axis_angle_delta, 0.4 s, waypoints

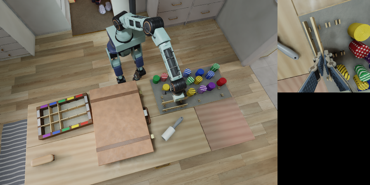R 677 117 119, 4 16 -99, -98 21 -1, 4. Base. Camera 872 -271 1116, -34 16 -93, 44 90 -1

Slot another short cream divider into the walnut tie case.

position: -3.7 -9.5 10.0; rotation: 0.01 0.05 -1.00 10.0; gripper: 0.0
base: 0.0 0.0 0.0
